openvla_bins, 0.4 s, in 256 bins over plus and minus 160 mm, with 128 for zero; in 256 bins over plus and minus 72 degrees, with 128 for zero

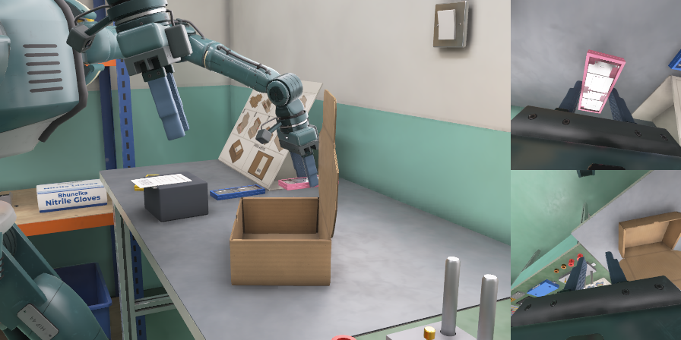R -97 -54 667, 28 93 23, -1 -24 97, 36. L 118 18 1229, 26 92 30, -36 -20 91, 49. Base. Camera 358, -1 -97 -22

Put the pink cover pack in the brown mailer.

128 128 128 128 128 128 83 76 91 69 128 140 131 84 128 128 128
